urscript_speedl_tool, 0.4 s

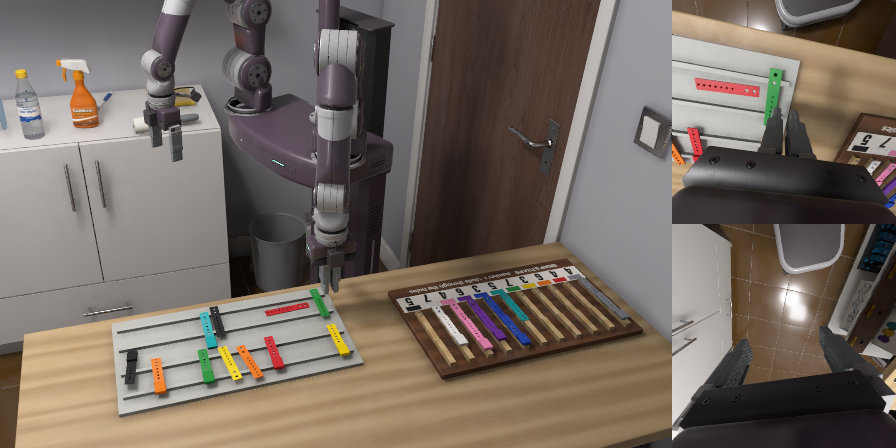R -413 771 1582, -1 100 0, 65 1 -76, 94. L 17 884 1167, 1 100 -1, 95 -1 31, 11. Base. Camera 950, 2 53 85, 100 -3 0

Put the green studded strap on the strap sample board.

speedl(in_tool([-0.001, -0.001, 0.001, 0.00, 0.00, 0.00]), a=5) # right
rq_move(0) # right
speedl(in_tool([0.021, -0.041, 0.029, 0.00, 0.00, 0.00]), a=5) # left
rq_move(226) # left
set_base([0.000, 0.000, 0.000])
